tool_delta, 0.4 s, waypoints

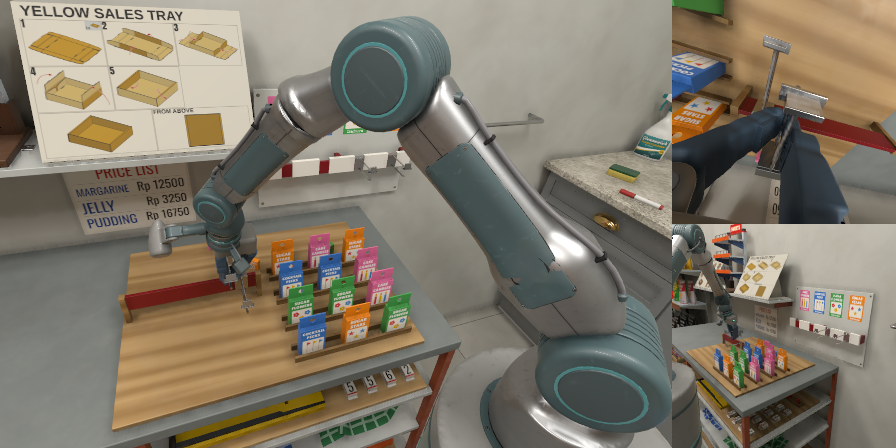R -199 588 621, -10 97 24, -94 -1 -35, 3. Base. Camera 1507, 4 57 82, 100 -7 0

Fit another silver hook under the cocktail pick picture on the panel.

R439349466502501500497 B500500500
